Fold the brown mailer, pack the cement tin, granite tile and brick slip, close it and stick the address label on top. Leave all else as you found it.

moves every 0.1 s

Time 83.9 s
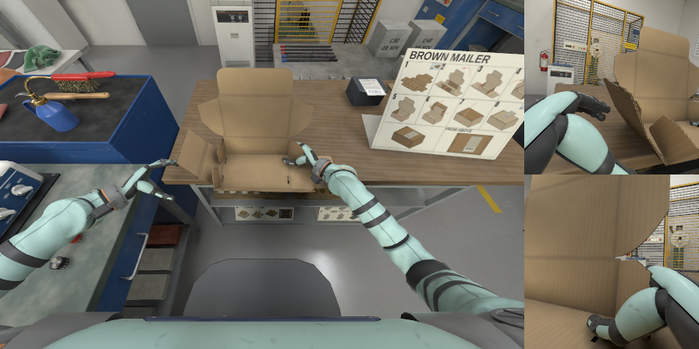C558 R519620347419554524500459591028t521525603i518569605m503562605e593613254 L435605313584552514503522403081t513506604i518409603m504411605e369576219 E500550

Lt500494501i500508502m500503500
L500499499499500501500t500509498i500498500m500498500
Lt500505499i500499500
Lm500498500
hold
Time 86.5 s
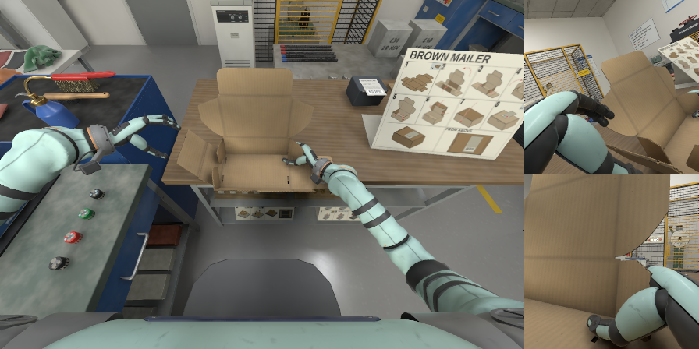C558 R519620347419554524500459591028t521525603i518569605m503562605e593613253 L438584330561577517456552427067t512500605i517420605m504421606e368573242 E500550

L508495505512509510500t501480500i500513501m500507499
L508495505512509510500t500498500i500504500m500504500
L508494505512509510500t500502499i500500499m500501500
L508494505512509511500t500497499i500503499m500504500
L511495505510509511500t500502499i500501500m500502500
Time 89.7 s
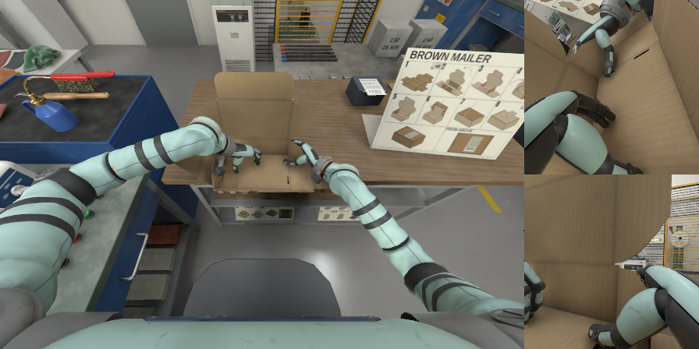C558 R518618346419554524499459591035t513518605i517569605m503563605e592614252 L486620335501600501413501451062t512499605i518423605m504424605e400579291 E500550

R500496498t499481501i500511501m500516501
Rt499476500i501517500m500522500 L499505499
Rt498477498i501513499m500518499 Lm500496501
Rt496478496i501509498
Rt494480494 Lm500495501
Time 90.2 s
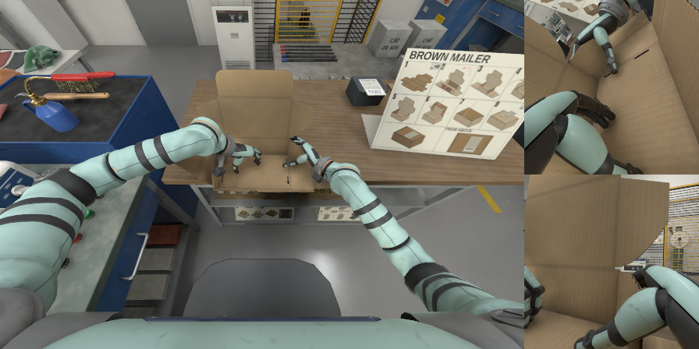C558 R519617346419554524500459591074t519500606i517587605m503586605e592614252 L486620335501600501413501451063t513499605i518423605m504424605e400579291 E500550

Rt492481494i501503499
Rt490482493
Rt491485495i501500500m500499500 Lm499494501
Rt493494498i500496501m500498500
R499502499501499499500t493496499
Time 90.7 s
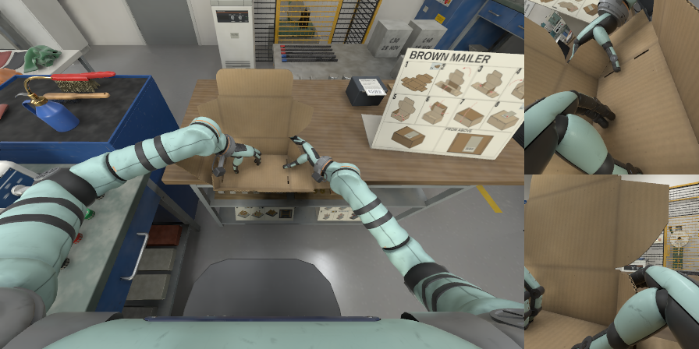C558 R519617346419554524500459591079t519495605i517587605m503586605e592614252 L486620335501600501413501451063t512498605i518423605m503424605e400579291 E500550

Rt493497499
Rt493496499
Rt493495499i501501500 Lm500493502
R499500498t493494498m500501500
R498496497 Lt501501499
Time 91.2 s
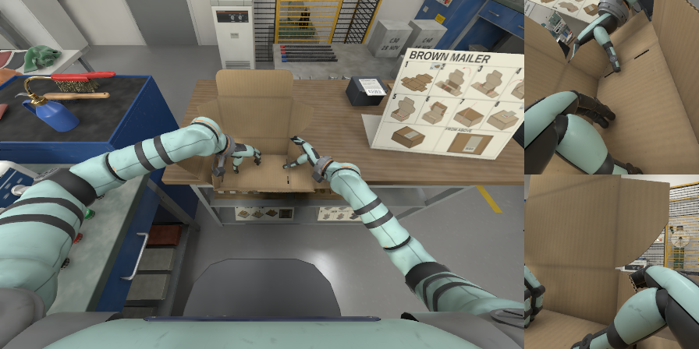C558 R519617346419554523499459591078t519496605i517587605m503585605e592614253 L486620335501600501413501451063t513498605i518423605m504424605e400579291 E500550

R495494497499498499500t493493498
R492496498497495499500i501500500 Lm499492501
R489498499495493499500
R486499499494493499500t499498499 Lt500500501
R486499498495494499500 Lm500490501
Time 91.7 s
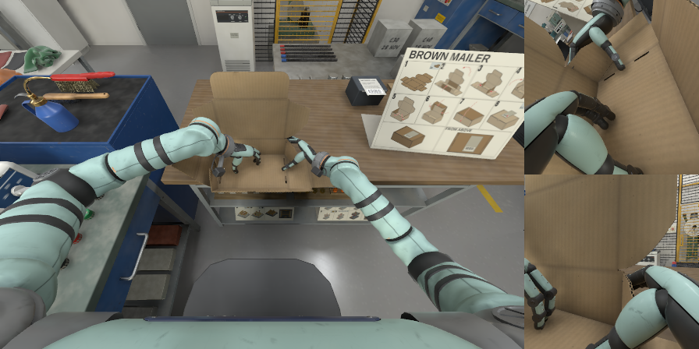C558 R515616345418556512491467594081t513488603i515589604m503586605e594611258 L485620335501600502413502451063t513500604i518423605m502426605e399579291 E500550

Lm501489501
Rt501503501i502496501m500499500 Lt499498500m501488501
R495499498500498499500t502504501
Lm501488501
Rt501501500 Lm501487501
R495499498i501498501
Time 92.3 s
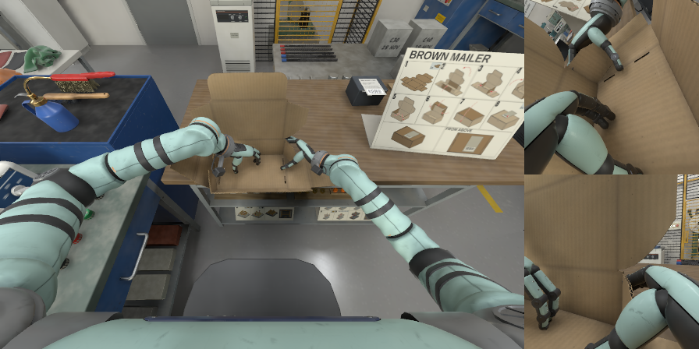C558 R514615345417556510490468594081t515491603i515589604m503585605e594610259 L485620335501600501413501451063t513499604i518423605m503425605e399579291 E500550

R496498496502503498500i501499500 Lm501486501
R498498494503507497500i500501500 Lm501486501
R500497493504509496500t500499500m500501500 Lm501486501
R501496493504510496500t500498500i501502499m500502500 Lm501486501
R502497496503507498500t500497500i501503499m500503500
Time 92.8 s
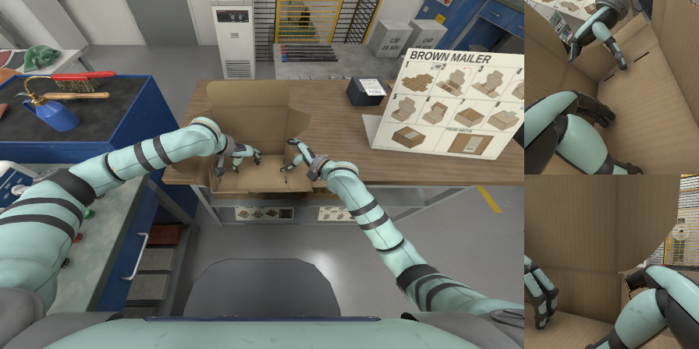C558 R515615343422558523500464593081t515490603i514590604m503586605e587617251 L486620335501600501413502451063t513498604i518423605m504422605e400579291 E500550

R502498498t500497499i501504498m500503500
Ri501504498 Lm500488500
Lm499489500
Ri501503498
R500502500i501503498
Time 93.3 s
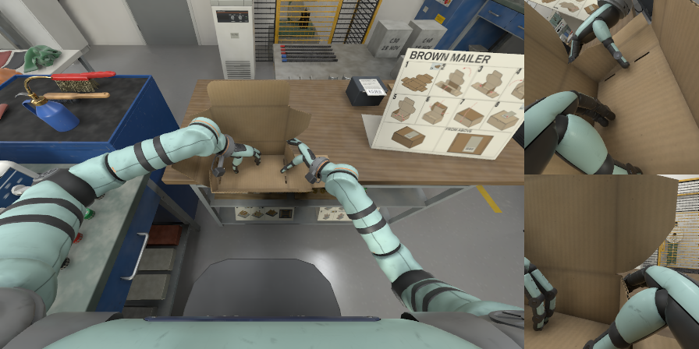C558 R515615343423558525502463593081t515486602i515592603m503589605e586618250 L486620335501600502413502451064t512498604i518423605m504421605e400579291 E500550

R501506499i501503498 Lm499490500
R501508499500501499500i501503497 Lt500501500
R500508499 Lt500501501m499491501
R499507499t497499500
Rt493498500 Lm500492500
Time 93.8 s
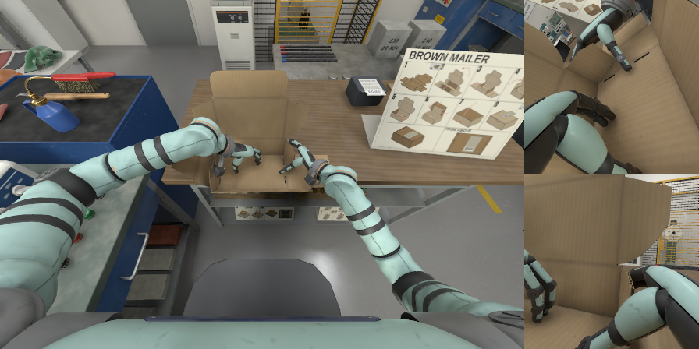C558 R516617343423559525503464593081t522488603i515596600m503589605e585618249 L485620335501600501413501451064t512499605i518423605m503421606e399579291 E500550

Rt490504501i503501499m500499500 Lt501496500i499503500m500498500
R498503500t490504501i502501500 Lt501486500i499510501m500503500
Lt502475498i499516500m501508500
R498502500503501500500 Lt502472497i500517499m501509500
R498502500504501500500 Lt502480498i500511500
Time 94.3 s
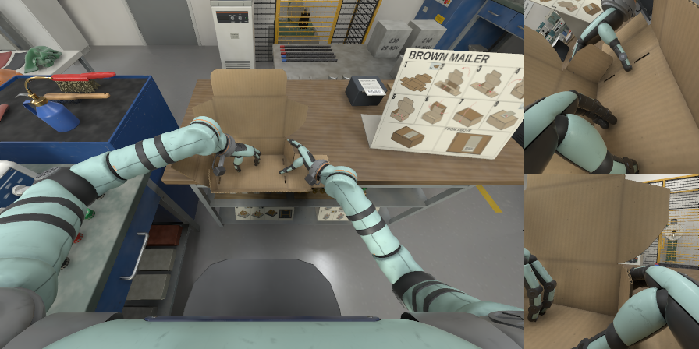C558 R516617342423559525503464593081t522489603i517598599m503588605e585618249 L486620336500600501413500451043t512485605i517432606m504427605e400579292 E500550

R497501500505501499500 Lt501496500i500502500m500502500
R497501500505500499500 Lt499512501m500504500
Lt499518501i501493500m500498500
Lt499525500i501487499m500493500
R497502500503501499500 Lt500525499i501485499m500491500
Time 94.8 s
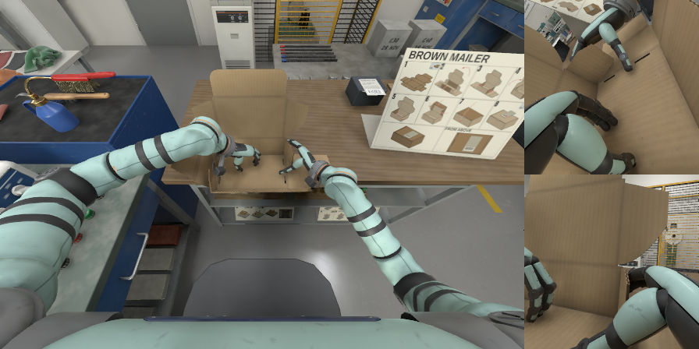C558 R516617342423558526503462592081t523489603i516598599m503588605e586618248 L486620335501600501413501451044t513486604i518430605m504428605e399579292 E500550

Lt500523498i501486499m499492500
Lt500519497i500498500m499493500
Lt500505499i500503500m499493501
Lt500494502i500505501
R499499500500500500500 L499499500500500500500t500491502m499494502
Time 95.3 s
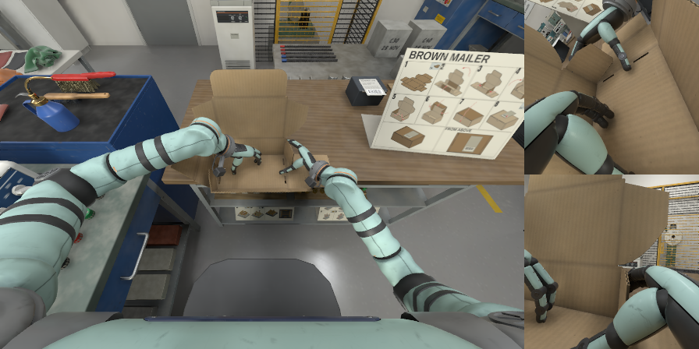C558 R516617342423558527503461592081t522489603i516598599m503588605e586618248 L486620335501600501413501451072t513506603i518420605m504424604e399579291 E500550

Li499505501m499493502
L500500500t500495500i499503500
Li500501500m500497501
Li500499500
R499501500502500499500 L500501499m500498501
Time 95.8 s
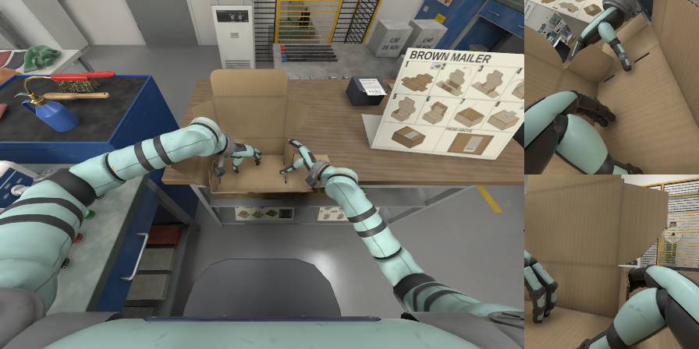C558 R516617342422558526503463593081t520490603i516598599m503588605e586618247 L486620335501600502413502451063t513498604i518424605m503421605e399579291 E500550

R499503500504500498500 L499504500498500501500
R498505499506500498500 L498507500498500502500m500499501
Lt500501500m501499501
hold
L498507500m501500501
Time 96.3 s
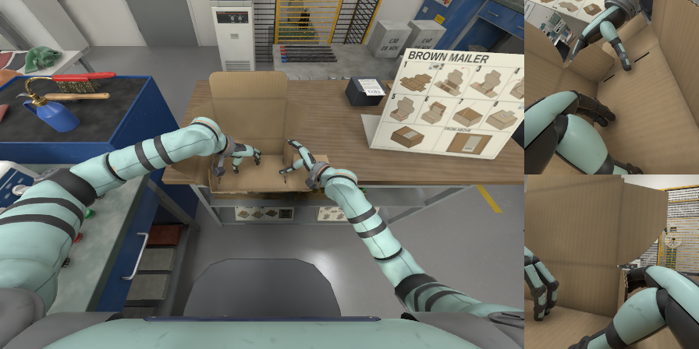C558 R516617342423557527502459591081t523492604i516598599m503588605e586618248 L485620336501600501413501451064t513498604i517423606m503421605e399579292 E500550

Lm501500501
Lm501501501
R495504501503499499500
R495504502503497499500
R494504502503496499500 Lm501502502
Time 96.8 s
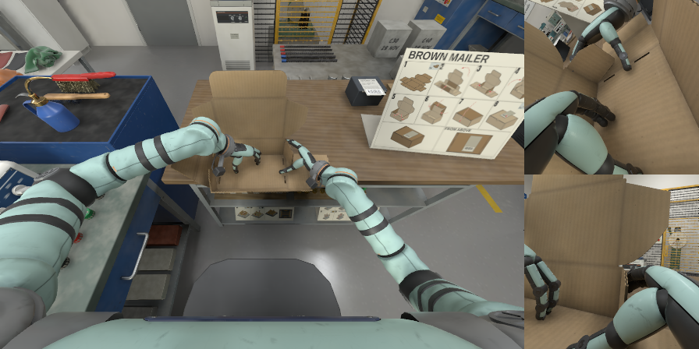C558 R515617342422557525499459591081t524492604i515599598m503588605e588616250 L485620336501600501413501451064t513499604i518423605m503421605e399579292 E500550

R494503501503496499500
R495503500503497499500 Lm501502502
Lt499500501i501499500m501502502
Lm501503502
hold
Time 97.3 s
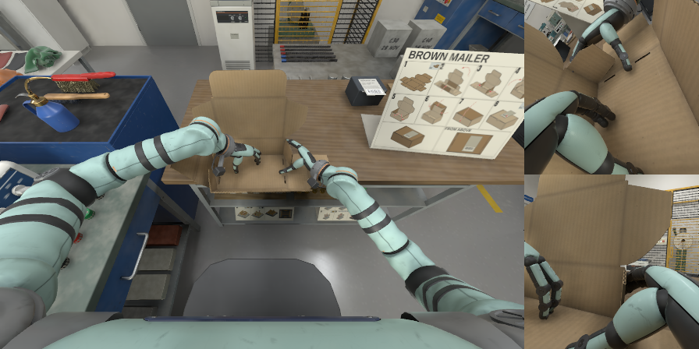C558 R515617342421556523497458591081t524492604i514600597m503588605e591614251 L485620336501600501413501451064t513499605i518423606m503422605e399579291 E500550

hold
R495503500503500498500 Li499500500
R495502500504502498500 Lt499499499m501503501
R496502499506503498500
R496502499506503498500
R496502500505503498500 Lt498499500
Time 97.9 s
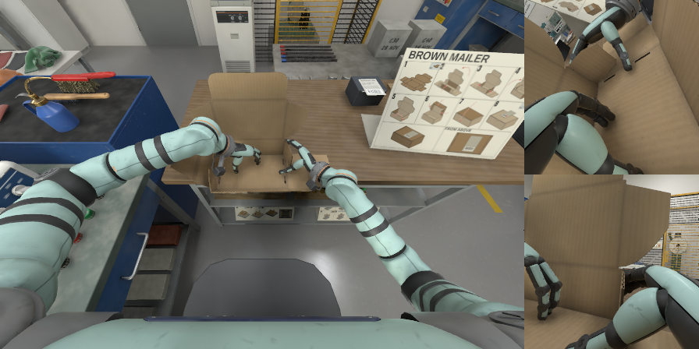C558 R516617342422556528500455589081t524492604i515598598m503588605e589616249 L485620336501600501413501451064t513499604i517423605m503422605e399579291 E500550

hold
Lm501504502
Lt498499500
Lm501505502
L494493498498499502500
L489472496498497502500
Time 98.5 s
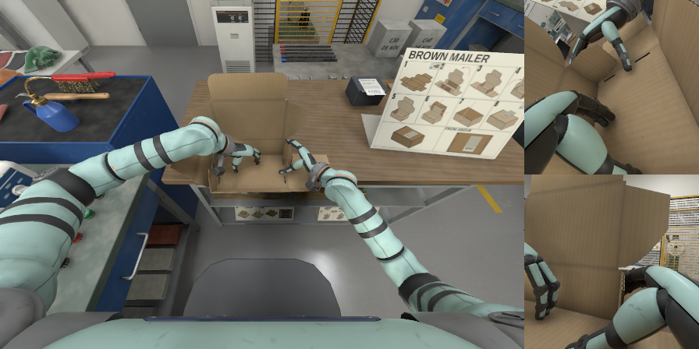C558 R515617342422556529500454589081t525492604i516598599m503588605e588617248 L484619335500600501413500450063t511498604i517423606m504424606e398578291 E500550

L488452495499497500500t501500500m500502500
L491446495t501499500m499499499
R498503499 L485449497501499498500t501498500m499499498
L473454498503500494500t501499500
L464460498504500491500t501499500m500501499
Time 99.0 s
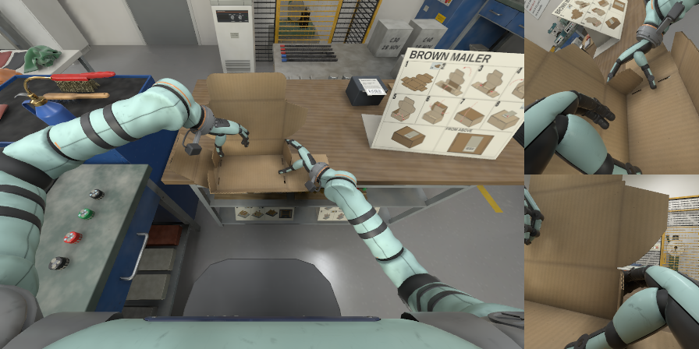C558 R515617341422556530501454589081t525492604i516598599m503588605e587617247 L476593333504600503415505448060t512497604i517423606m503425605e388562289 E500550

L461467498505500490500t501493500i500504500m500503500
L460477497507499488500t500498500i500502500m500501500
L459489497508499485500t500496500i500502500m500502500e468506451
L458496497509499484500t500501500i500502500m500500501e473510448
L458498498510498484500e478510448
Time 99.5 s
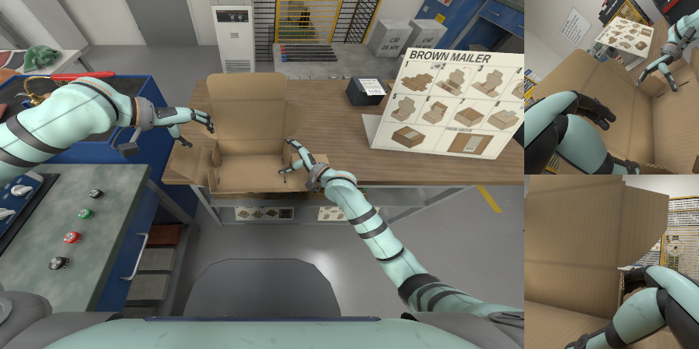C558 R516617341423556530501454589081t525492604i516598599m503588605e588617247 L455582332528594517420533449054t513493604i517426606m503427605e371560265 E500550

L460498498509497485500e484512452
L463499497507496486500t500501500m500499500e492520459
L472501496501494487500t500502500i500498500m500498499e496518468
L484503495494492488500t500501500i500499500m500499499
L491503494489490488500t500504500i500496500m500497500
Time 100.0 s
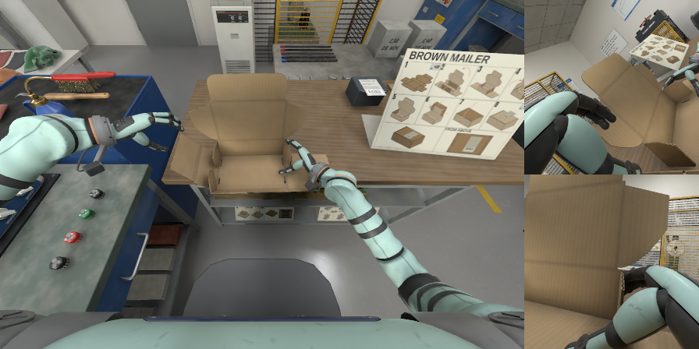C558 R516617342423556530500454589081t525492604i516598599m503588605e588617247 L439583331549583527437555444057t513495604i517426606m503426605e367568245 E500550

L493503494488490489500t500501500i501500500m500499500
L493503494488491489500t500505500i500496500m500495500
L493503493488491489500t500502500i500499500m500499500
L493503493489491489500t500506500i500495500m500495500
L493504493488491490500t500502500i500498500m500499500
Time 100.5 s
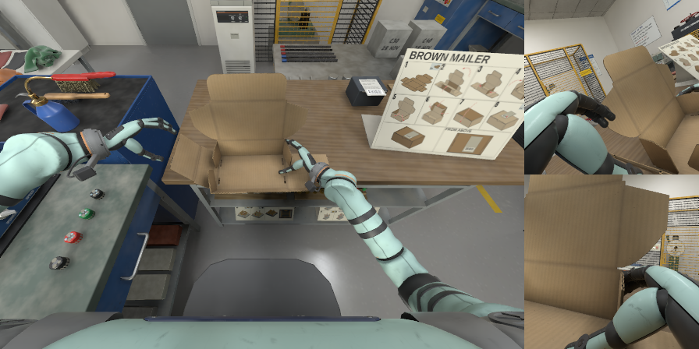C558 R516617342423556530500454589081t525492604i516598599m503588605e588617247 L435585327562576519461551423065t513500605i518422606m503422605e365565238 E500550

L493504493488491490500t500505500i500495500m500495500
L493504493488491489500t500502500i500498500m500499500
L493504493488491489500t500505500i500495500m500494500
L493503493489490489500t500503500i500497500m500498500
L494503493489490490500t500504499i500496499m500494500
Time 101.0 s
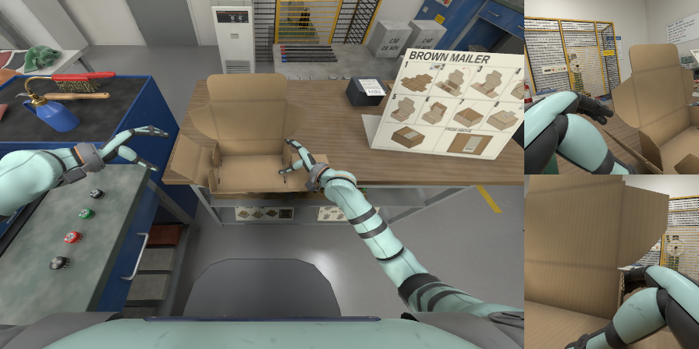C558 R516617342423556530500454589081t525492604i516598599m503588605e588617248 L432587323575565515486537408078t512506604i518415605m503416605e364562231 E500550

L494503492488491490500t500501500i500499500m500498500
L495506491489492490500t500504499i500497499m500495500
L496509490490492491500i500496499
L500520485493495493500
L506534478497498497500
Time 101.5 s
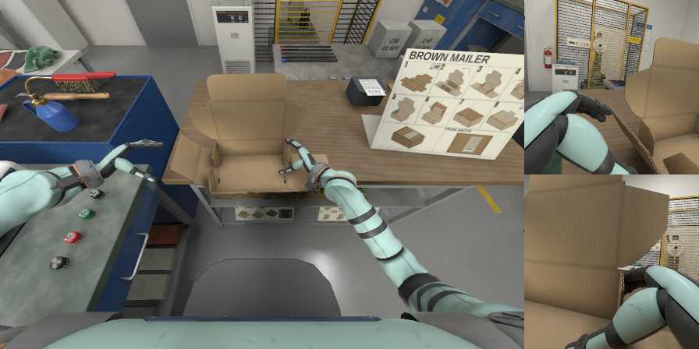C558 R515617342423556530501454589081t525492604i516598599m503588605e588617248 L430593318583554515505519402081t512510603i518412605m503411606e364560224 E500550

L512535477502500498500t500502499i500497499m500498499e509533480
L515526482506501496500i500498499m500499499
L517516490510502494500t500505497i500494497m500495497
L519507496513502492500t500504498i500496498m500497499
L521502500515501491500t500505497i500494497m500494497
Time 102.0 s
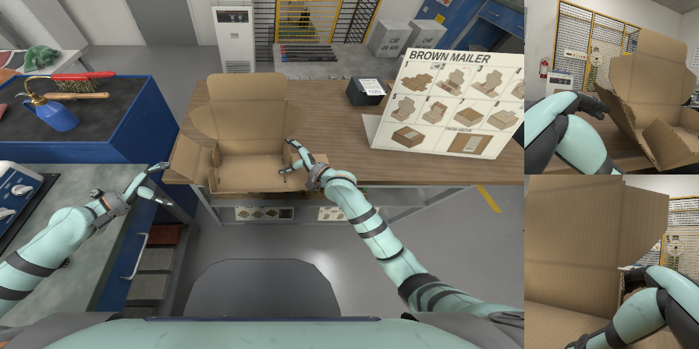C558 R516617342423556530500454589081t525493604i516598599m503588605e588617248 L438605310588543521506532406081t513514601i518407602m503407603e376587212 E500550

L523500503516499491500i500497499m500498499
L525501505515497491500t500505498i500495497m500495497
L527500506515495491500t500503498
L526500506512492492500i500498498
L523500504507489493500i500501499m500501500
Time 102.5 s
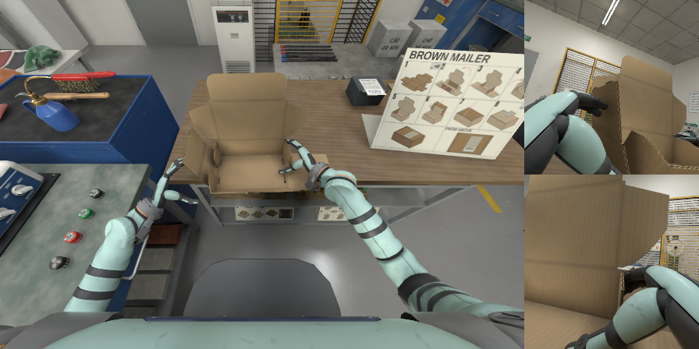C558 R515617342423556530501454589081t525493604i516598599m503588605e588617248 L452605313591520537521555419081t513520598i518401599m503401600e406614208 E500550

L520500502504488494500t500501499i500499498m500499499
L519499501504488494500t500501500i500500499m500501501
L517496505501495497500t500498501i500500501m500501500
L513493510497505504500t500489504i500507503m500505501
L508492512497511508500t501479506i500514505m500508501
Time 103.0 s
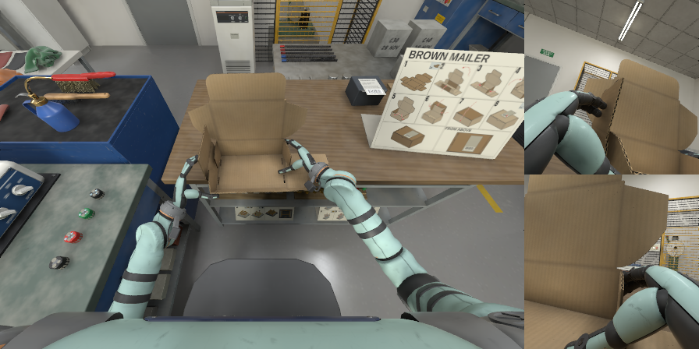C558 R515617342423556530501454589081t525493604i516599599m503588605e587617248 L462604317587515547532557424081t512517599i518403599m503403601e417619208 E500550

L505492510498512508500t502465506i499522506m500513503
L506492508500512508500t503462503i499524504m500513502e455485533
L506492508502512508500t502469500e468487531
L506492508505511508500t500476500i500519504m500513503
L506492508507510507500t499491501i501510503m500509502
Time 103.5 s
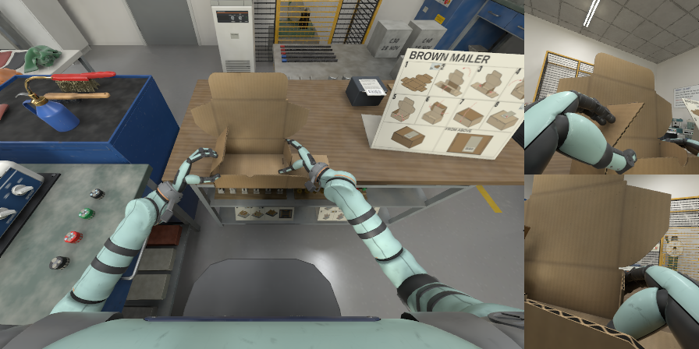C558 R516617342423556530501453589081t525494604i515600598m503588605e588617247 L466600321592528528506561421042t515479606i516429606m503420604e398613225 E500550

L505494506506508505500t498506502i501499502m500500502
Lt498532498i501482497m500492500
Lt499540494i501474495m500487500
L501499500t499534491i501471490m500484497
Li500487495m500485496
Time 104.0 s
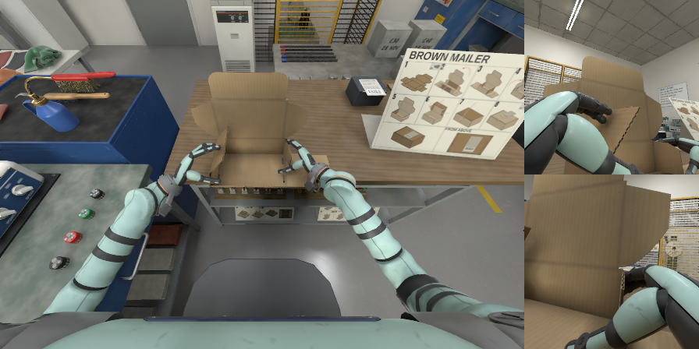C558 R515617342423555531502453588081t525494604i515600598m503588605e587618247 L467599322592530523498566424081t516510603i518407603m503411605e397613230 E500550

Lt496512494i500498499m501488496
Li500502500m501493497
Lt493505496m501498499
L497499500499501500500t492505497i500499499m500503501
L495496500494501501500t491505497i500498498m499505502
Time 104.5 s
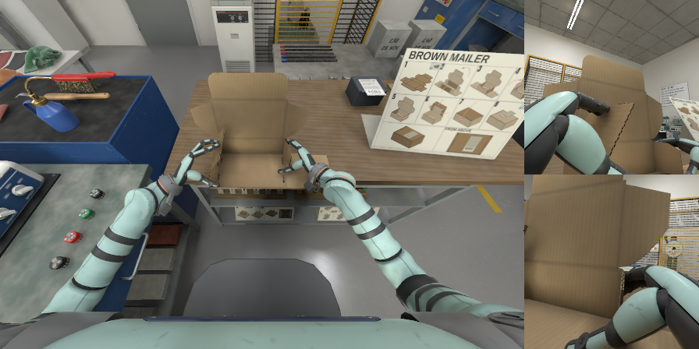C558 R515617342423555531502453588081t525494604i515600598m503588605e587618247 L467599322592530523498564424081t518517599i518407602m504401601e396612230 E500550

L493492500491502501500t489504497i500498497
L492490499490502501500t491502498
L493492497490500500500t498500499i500499496
L494497493490498499500t501497502i500499499m500501500
L495501490490496498500t505496503i500500501
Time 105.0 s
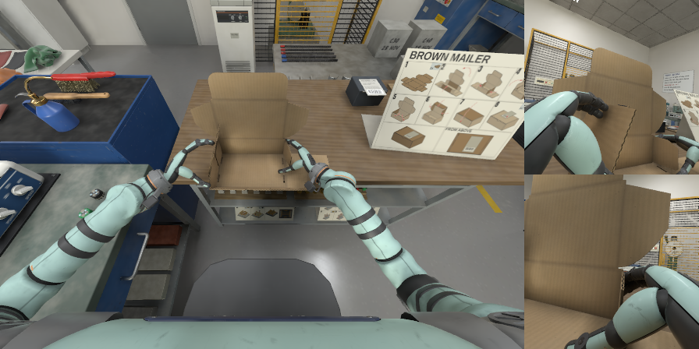C558 R515617342423555531502453588081t525494604i516600598m503588605e587618247 L463596320592534517498549413081t509520597i518405599m503404602e380596234 E500550

L495503489489494498500t502496503i500501502
L495505489492492497500t503501500i500496498m500498499
L495508491498492496500t502501499i500498499
L498510492503492496500t500505497i500494497m500493495
L499510493507492496500t498505497m501493495
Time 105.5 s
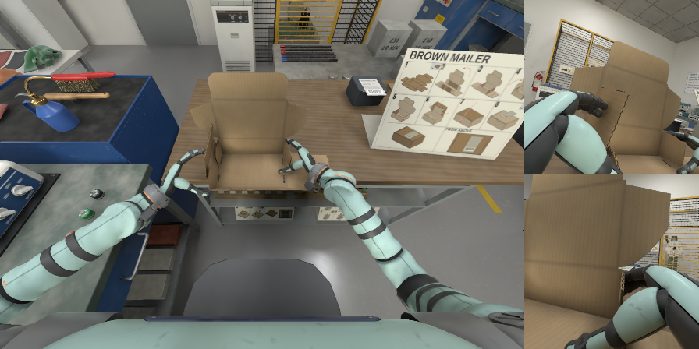C558 R515617342423556530501453588081t525494604i516600598m503588605e587618247 L460600315592530527514540410081t512519599i518401599m503402600e376592228 E500550

L499510497509493496500t500503499i500498499m500497498e573568446
L498509502509494497500e580555461
L500506506510495496500t502498500i500503501m500501500e572538480
L501505507511495496500t501499500i500502501m500502501
L502502508508498498500t500495502i500505503m500505503
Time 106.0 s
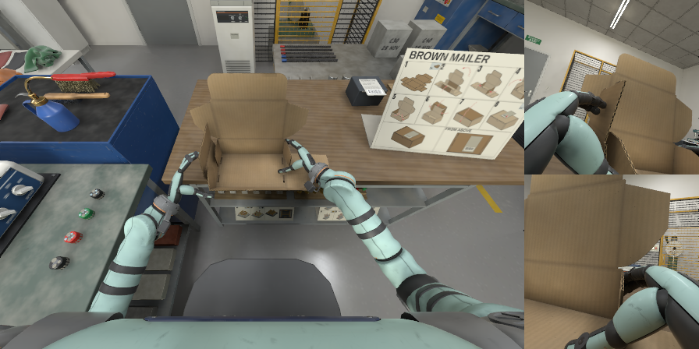C558 R515617342423556530501453588081t525494604i516599598m503588605e587618247 L460604317589517542526555421081t513521597i518400598m503399598e415618211 E500550

L503496509502502501500
L504493509500506504500t500497502i500505503m500504503
L504491507503509506500t500502499i500505503m500504503
L505492505506510507500t501503498i500505503m500504503
L506493503509510506500i500505503m500505503
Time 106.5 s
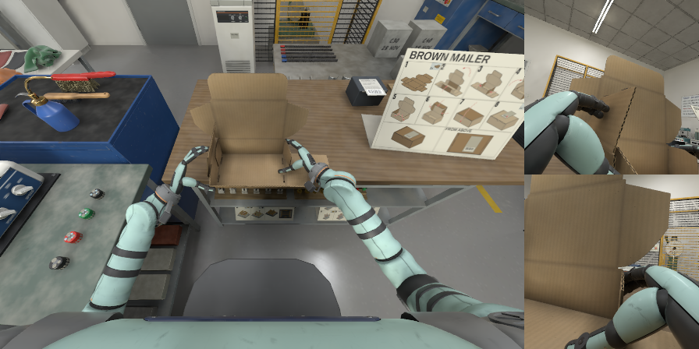C558 R515617342423556530501453588081t525494604i516599598m503588605e587618247 L462602321592521532513562423081t513521597i518407602m503406603e410618220 E500550

L505493502511511506500t500499501i500501501m500501500
L504494501512511506500m500499499
L503495501510508504500i500500499
hold
L501498500501501501500
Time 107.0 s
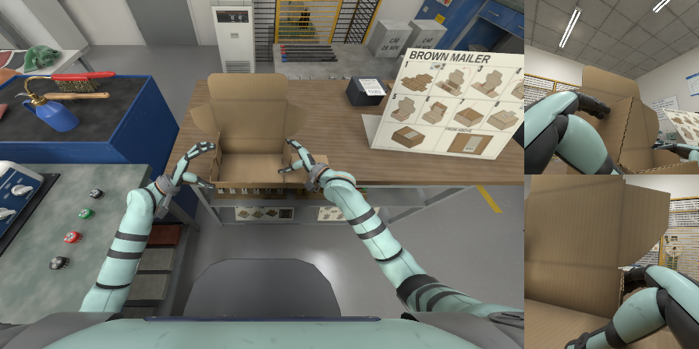C558 R515617342423556530501453588081t525494604i516599598m503588605e587618247 L464600322595524522496575434081t514520598i517408603m503406603e410619228 E500550

hold
hold
L501499503501500499500
L501500506502501499500
L501500507503501500500
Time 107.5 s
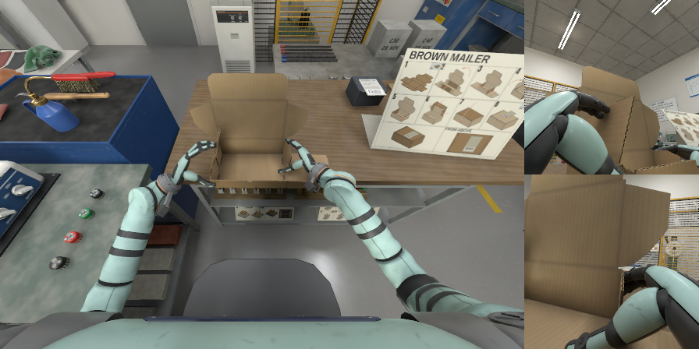C558 R515617342423556531501453588081t525494604i516599598m503588605e587618247 L464600323595524521496576435081t514520598i518408602m503406603e411620230 E500550

L501500506503500499500
L501500504
hold
hold
L503499501495501505500
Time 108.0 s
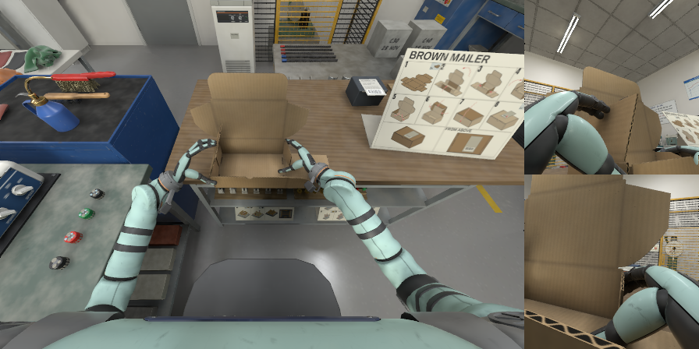C558 R515617342423555531502453588081t525494604i516599598m503588605e587618247 L464600325595522522496577437081t515521598i518408602m503406603e412620231 E500550

L506500503489501510500
L507500503487501511500
L508500503488501511500t502500500
L508501502489501512500t500499501i500499500
L507502501489501513500t499498501i500498499m499500500
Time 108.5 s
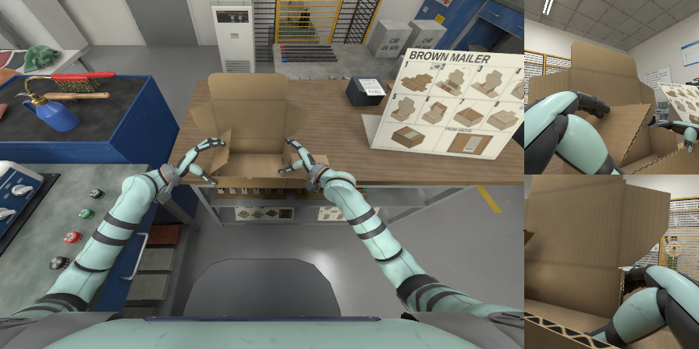C558 R515617342423555531502453588081t525494604i516599598m503588605e587618247 L468601326589545513481560422081t514521598i518408602m504405602e394610239 E500550

L507503502489501514500t500497501i500497498m499499499
L507503502489501514500t500496502i500498499
L507503502489500514500
L506504502488499514500i500499499
L505505502488498514500
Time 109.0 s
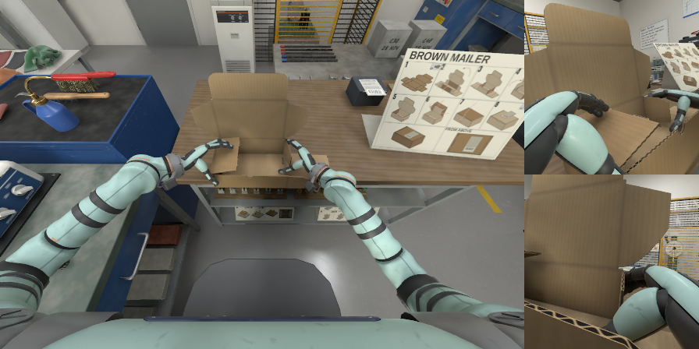C558 R516617342423556531501453588081t525494604i515599598m503588605e587618247 L470604326574567500468535412081t513519599i518405601m504403601e382595252 E500550

L504505502488498514500
L502504502489498514500t499498500i500499500
L501504502490497515500
L501505501491496516500
L501505500492496516500
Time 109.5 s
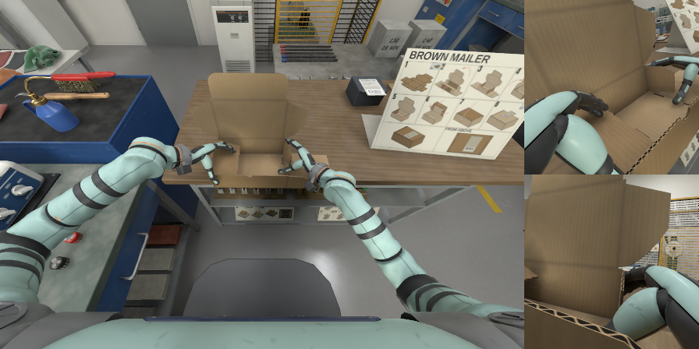C558 R515617342423555531502453588081t525494604i516599598m503588605e587618247 L471608327554583489468509406081t513517599i518404600m504403601e382588265 E500550

L500505500492497516500
L500505500492497516500
L500505499493498517500
L501505499493498517500
L500505499492498516500
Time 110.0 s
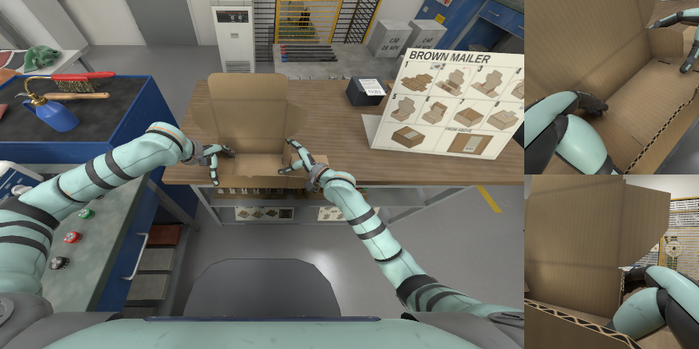C558 R515617342423555531502453588081t525495604i516599598m503588605e587618247 L470611326528594479474487404081t513517599i518404600m505402601e387580278 E500550

L499505498492498516500
L499504498493497516500
L499503499493497515500
L499502499495499509500
L500500499498500503500
